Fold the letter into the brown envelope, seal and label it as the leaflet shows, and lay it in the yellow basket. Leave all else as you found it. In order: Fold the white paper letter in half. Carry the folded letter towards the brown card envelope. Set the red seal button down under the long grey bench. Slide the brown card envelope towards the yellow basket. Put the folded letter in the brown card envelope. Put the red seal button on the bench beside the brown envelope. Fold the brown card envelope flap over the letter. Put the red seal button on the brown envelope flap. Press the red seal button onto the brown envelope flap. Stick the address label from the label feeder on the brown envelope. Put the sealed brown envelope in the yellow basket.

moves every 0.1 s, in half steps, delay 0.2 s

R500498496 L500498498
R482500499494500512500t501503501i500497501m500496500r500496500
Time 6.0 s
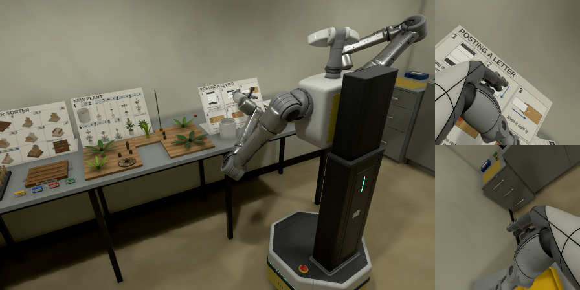C527 R679614701466530589588543519104t509490633i525612635m507613635r489613631e737547623 L538631659553519582582511444104t509510633i525388635m506387635r489387631e512682539

R454504500487500533500t501507501i500493501m500493500r500493500
R424510507480500553500t502510500i500490500m500490500r500490500
R398518514475500567500t502511500i500490500m500489500r500489500
R385518523471500575500t502509499i500491499m500489500r500489500
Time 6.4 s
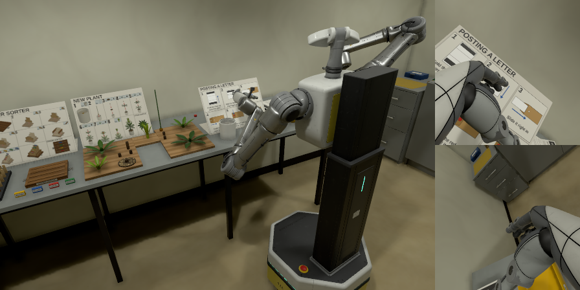C527 R672615701462530588580558515096t509495634i525607636m507608635r489608631e738550625 L538631659553519582582511444104t509510633i525388635m506387635r489387631e512682540

R379512527469500579500t501509500i500491500m500489500r500489500
R381492529469502581500t502510500i500490500m500489500r500489500
R385472531469504581500t502510500i500490500m500489500r500489500
R387454532469504581500t502511500i500489500m500489500r500489500
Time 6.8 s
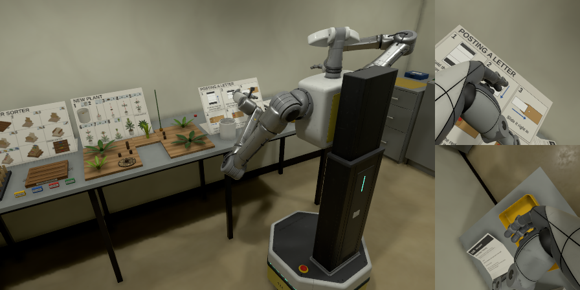C527 R647618707449524583538593497071t512507634i525594635m507594635r489594631e740566640 L538631660553519582582511444104t509510633i525388635m506387635r489387631e512682540

R391444532469504581500t502511500i500489500m500489500r500489500
R403436534469504581500t502509501i500489500m500489500r500489500
R417430537467506581500t501509501i500494500m500495500r500495500
R436420543465506581500t501503500i500494500m500495500r500495500 L500498496
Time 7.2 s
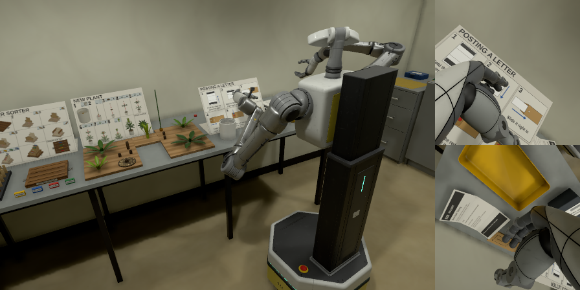C527 R624608714443511581480594473044t514520634i525581636m507580635r489580631e736582654 L538631659553519582582511444104t509510633i525388635m506387635r489387631e512682540

R452414546465506581500t501503500i500496500m500497500
R466412547465508581500t500503499i500497499m500499499
R472414547463508582500t501513497i499494498m500497499
R484422549461508580500t500502500i500499500m500499500
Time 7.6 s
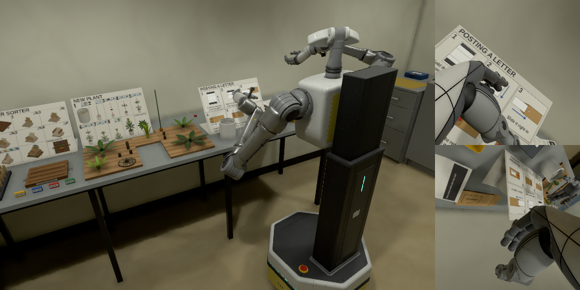C527 R611591724444500583432557454031t515526634i525573636m507574635r489574631e730596662 L538631659553519582582511444104t509510633i525388635m506387635r489387631e512682539

R496430552461508580500t500504499i500497500m500498500
R512442556459508578500t500509498i500494499m500496499
R528452561459508578500t499497501i500502501m500501501
R541460564457510578500i500504501
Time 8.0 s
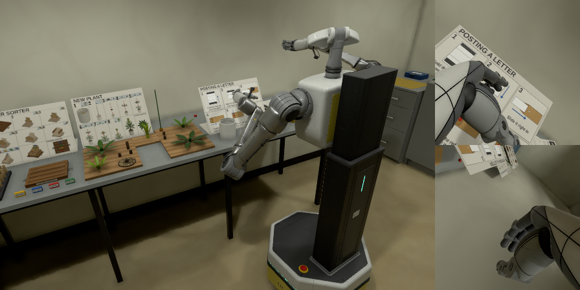C527 R608576734450496586413504450024t516532633i525571635m507572635r489573631e723611668 L538631659553519582582511444104t509510633i525388635m506387635r489387631e512682539

R545462566455510576500m500503501
R549472564455510574500
R553484564453512574500
R557504564451512574500e492516500
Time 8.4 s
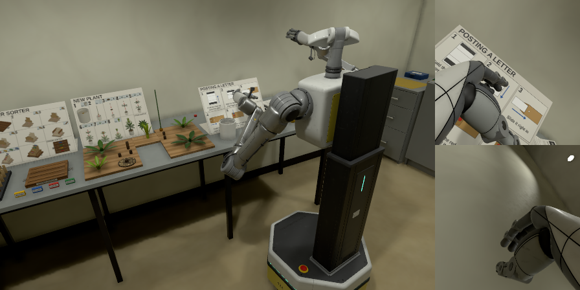C527 R617567750457502590430436468027t515529634i525573636m507573636r489573631e717624670 L538631659553519582582511444104t509510633i525388635m506387635r489387631e512682539

R561520566451514572500e496514498
R567534567449514570500
R571548571447514568500
R571556569445516566500
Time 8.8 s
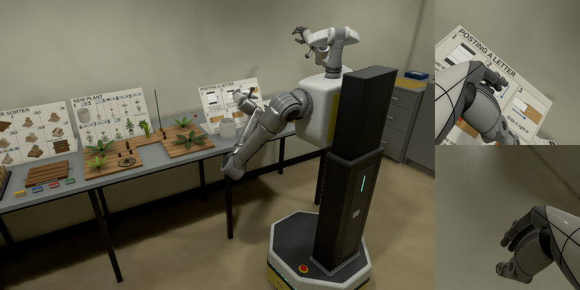C527 R630569764460514591472404503028t515529634i525573636m507573635r489573631e715628670 L538631659553519582582511444104t509510633i525388635m506387635r489387631e512682539

R569562567443518566500e492506502
R562570560442518564500e488502506
R556584552440520560500e486506507
R546600542438520556500e480510509
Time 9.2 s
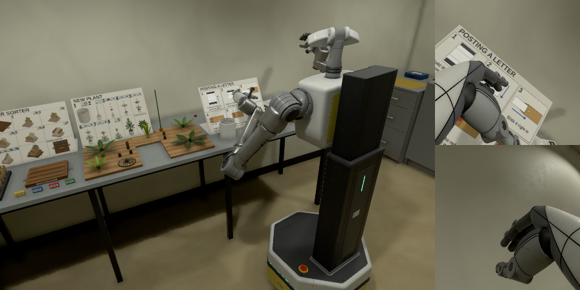C527 R645582780457531585522412543028t515529634i525573636m507573635r489573631e714630670 L538631659553519582582511444104t509510633i525388635m506387635r489387631e512682539

R537610535436520555500e476514509
R531612531436520553500e470514511
R529614527436520551500e467512513
R521618517434520549500e463510515
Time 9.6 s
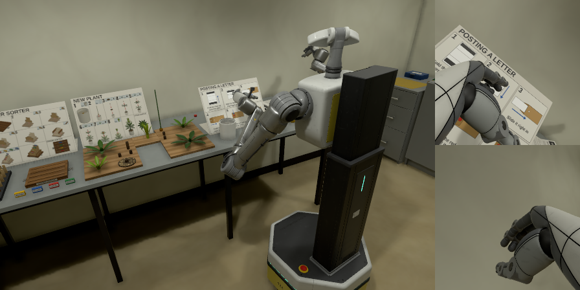C527 R654605789450547573558456569028t515529634i525573636m507573635r489573631e711633671 L538631659553519582582511444104t509510633i525388635m506387635r489387631e512682539

R510620506432520547500e459508518
R494618488432518543500e457508518
R479612473431516539500e455506518
R470608461431514535500
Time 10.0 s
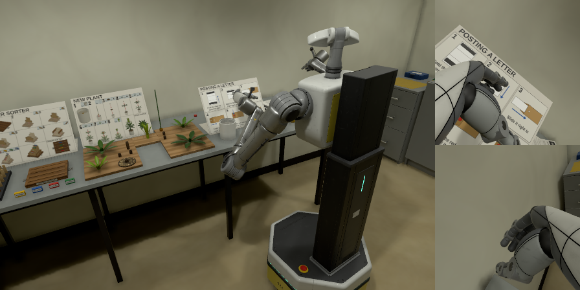C527 R657628792440557556572508568028t515529634i525573636m507573635r489573631e705636673 L538631659553519582582511444104t509510633i525388635m506387635r489387631e512682539

R464606457433514533500
R464600459441510528500
R465592463451508524500
R469574467463506519500
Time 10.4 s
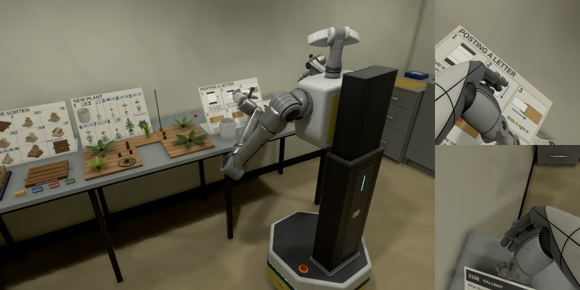C527 R650655783427561531568562540028t515529634i525573636m507573635r489573631e696639676 L538631659553519582582511444104t509510633i525388635m506387635r489387631e512682539

R475554475472504513500
R485530485482502507500
R496510492
R500500496
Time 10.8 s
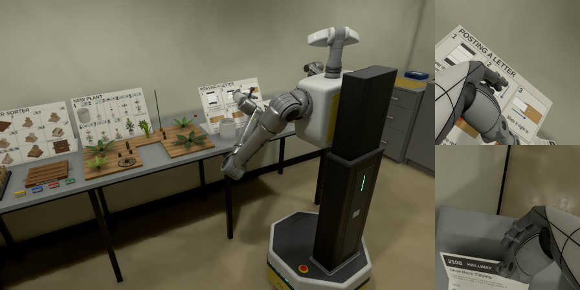C527 R643671777420557519560578519028t515529634i525573636m507573635r489573631e689642676 L538631659553519582582511444104t509510633i525388635m506387635r489387631e512682539

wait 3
R500496496
R500494494
hold
hold
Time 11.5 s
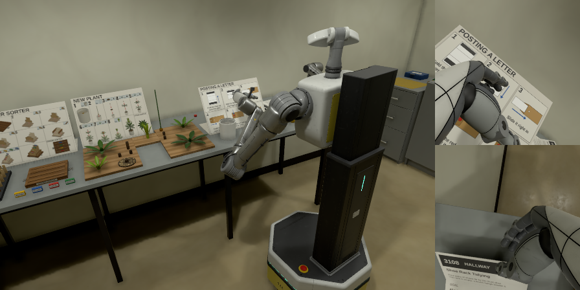C527 R643671777420557518560578518028t515529634i525573636m507573635r489573631e687642677 L538631659553519582582511444104t509510633i525388635m506387635r489387631e512682539

R498498498
R486506501500500502500
R474516501
R462522503
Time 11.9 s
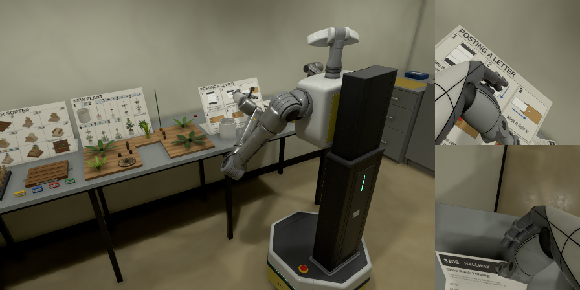C527 R643671776420557518560578518028t515529634i525573636m507573635r489573631e688642677 L538631659553519582582511444104t509510633i525388635m506387635r489387631e512682539

R458524504
R458520504
R464516503
R470510501
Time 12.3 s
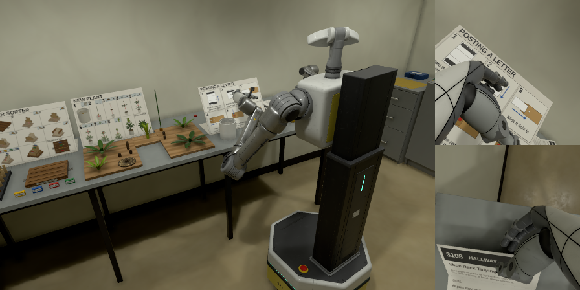C527 R635677778419556518559579518028t515529634i525573636m507573635r489573631e682643677 L538631659553519582582511444104t509510633i525388635m506387635r489387631e512682539

R478506499
R490502498
hold
hold
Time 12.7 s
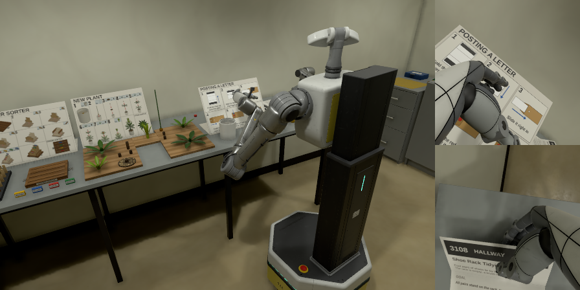C527 R629679779419556518559579518028t515529634i525573636m507573635r489573631e677643678 L538631659553519582582511444104t509510633i525388635m506387635r489387631e512682539

hold
Rt503520498i501492500m500491500
Rt505527493i500484495m499485493
Rt505527492i499484495m499485493
Rt504519492i498485494m499486492
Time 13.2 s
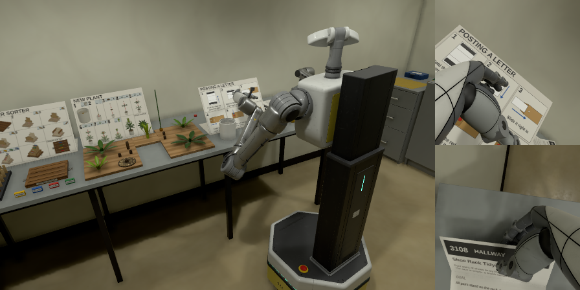C527 R629679779419556518559579518023t515532634i525571636m507572636r489573631e677643678 L538631659553519582582511444104t509510633i525388635m506387635r489387631e512682539

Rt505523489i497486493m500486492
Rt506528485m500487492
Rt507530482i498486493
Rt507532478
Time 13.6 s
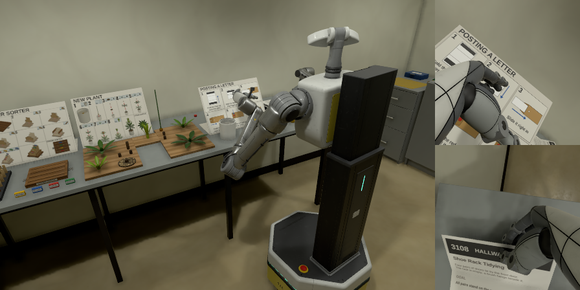C527 R629679779419556518559579518000t519549631i524561633m506560631r489573631e677644678 L538631659553519582582511444104t509510633i525388635m506387635r489387631e512682539

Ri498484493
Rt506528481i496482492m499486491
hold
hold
